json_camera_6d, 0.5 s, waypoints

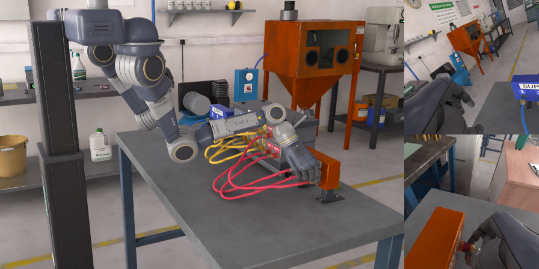R 350 140 1244, 38 77 51, 30 42 -86, 2, tips 11 37 122, 15 63 126, 7 45 63, -10 43 56, -22 42 51. L -148 -215 1828, 37 80 47, -36 59 -72, 19, tips 15 -23 124, 15 -71 126, 7 -44 74, -10 -41 66, -22 -39 59. Base. Camera 1445, 0 -95 -31
{"right": {"position": [0.350, 0.140, 1.244], "rotation": [0.875, -0.479, 0.072, 0.301, 0.420, -0.856], "gripper": 0.002, "thumb": [0.011, 0.037, 0.122], "index": [0.015, 0.063, 0.126], "middle": [0.007, 0.045, 0.063], "ring": [-0.010, 0.043, 0.056], "little": [-0.022, 0.042, 0.051]}, "left": {"position": [-0.148, -0.215, 1.828], "rotation": [0.859, -0.098, -0.502, -0.356, 0.591, -0.724], "gripper": 0.019, "thumb": [0.015, -0.023, 0.124], "index": [0.015, -0.071, 0.126], "middle": [0.007, -0.044, 0.074], "ring": [-0.010, -0.041, 0.066], "little": [-0.022, -0.039, 0.059]}, "base": [0.000, 0.000, 0.000]}

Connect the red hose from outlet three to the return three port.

{"right": {"position": [0.355, 0.136, 1.253], "rotation": [0.870, -0.487, 0.076, 0.312, 0.424, -0.850], "gripper": 0.000, "thumb": [0.020, 0.067, 0.108], "index": [0.022, 0.028, 0.108], "middle": [0.007, 0.045, 0.063], "ring": [-0.010, 0.044, 0.056], "little": [-0.021, 0.042, 0.051]}, "left": {"position": [-0.146, -0.214, 1.829], "rotation": [0.860, -0.098, -0.501, -0.356, 0.589, -0.726], "gripper": 0.020, "thumb": [0.015, -0.023, 0.124], "index": [0.015, -0.071, 0.126], "middle": [0.007, -0.044, 0.075], "ring": [-0.010, -0.041, 0.066], "little": [-0.022, -0.039, 0.060]}, "base": [0.000, 0.000, 0.000]}
